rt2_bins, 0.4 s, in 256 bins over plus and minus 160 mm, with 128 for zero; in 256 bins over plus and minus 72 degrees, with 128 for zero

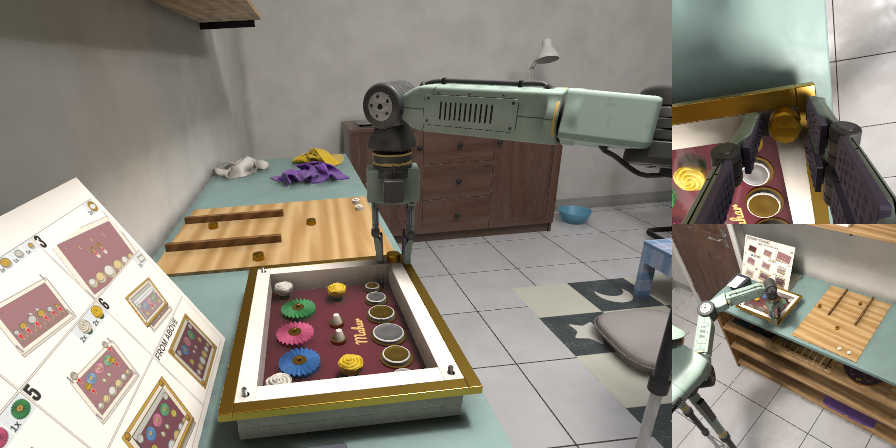R 809 -24 73, 0 0 -100, -99 17 0, 33. Base. Camera 956 656 383, -7 -93 -35, -99 9 -5

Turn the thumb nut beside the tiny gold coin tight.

0 128 128 128 128 128 149 185 128 128 128
